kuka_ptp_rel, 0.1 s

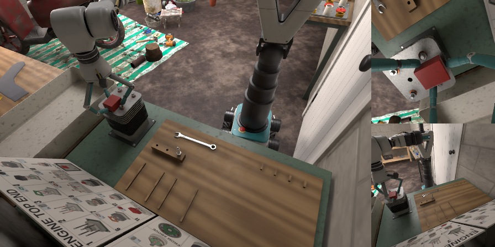R joints 89 74 -81 101 89 -96 96, 531 -501 157, -2 -1 -100, 35 -94 0, 52, tips 0 -32 174, 28 17 174, -28 17 174. Torso joints 318. Base. Camera 905 -74 662, -57 -25 -78, -32 94 -7

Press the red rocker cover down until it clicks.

PTP_REL {A1 0.42, A2 0.38, A3 0.48, A4 0.38, A5 0.32, A6 -0.32, A7 0.03}
GRIP(52.3)
